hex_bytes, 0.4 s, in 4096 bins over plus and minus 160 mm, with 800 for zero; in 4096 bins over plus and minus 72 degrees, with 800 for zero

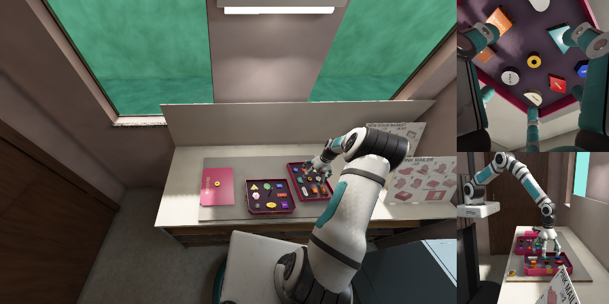R 531 806 515, 0 100 -1, 0 1 100, 121, tips 0 -71 147, 63 -21 147, 40 54 147, -40 54 147, -64 -21 147. Base. Camera 921, 0 76 65, 100 0 0

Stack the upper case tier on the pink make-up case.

81F8227FD7F87FF8006A180088280075683C80079777B80086B77F8008A1831800800800800
